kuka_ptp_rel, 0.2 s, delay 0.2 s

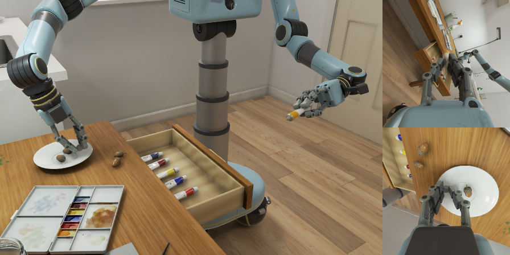R joints -9 68 64 95 -78 -34, 300 -634 137, 4 34 -94, 7 -94 -34, 12. L joints 35 -12 48 74 -75 146, 567 -102 221, 11 -98 -14, -43 -17 89, 10. Torso joints 449. Camera 1124 -780 589, -76 46 -45, 51 86 0

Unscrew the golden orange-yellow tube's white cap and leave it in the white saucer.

R: PTP_REL {A1 0.48, A2 -0.54, A3 -0.52, A4 -0.60, A5 -0.16, A6 -0.33}
R: GRIP(0.3)
L: PTP_REL {A1 -0.08, A2 -0.02, A3 0.16, A4 -0.04, A5 -0.02, A6 0.06}
L: GRIP(8.1)
